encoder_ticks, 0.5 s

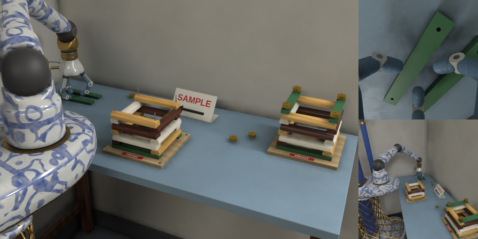R joints -64 64 -36 76 42 53 4, 470 382 816, -1 0 -100, 97 25 -1, 43, tips 0 -30 132, 26 15 133, -25 15 133. Torso joints 563. Base. Camera -430 -826 1463, 70 55 -46, 61 -79 0
1321,2782,1637,2915,2526,2653,2089,43,0,-30,132,26,15,133,-25,15,133,563,0,0,2048

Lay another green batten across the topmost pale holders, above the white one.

1329,2802,1645,2915,2539,2633,2077,43,0,-30,133,25,14,133,-25,14,133,564,0,0,2048
